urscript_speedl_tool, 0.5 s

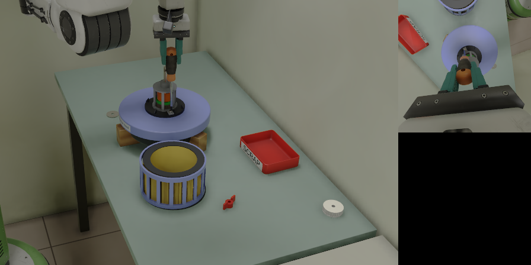R -53 714 1485, 1 100 2, -99 1 -14, 30. Base. Camera 998, 2 54 84, 100 -3 0

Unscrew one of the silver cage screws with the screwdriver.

speedl(in_tool([-0.002, -0.002, 0.000, -0.04, -0.01, -2.16]), a=5)
rq_move(198)
set_base([0.000, 0.000, 0.000])
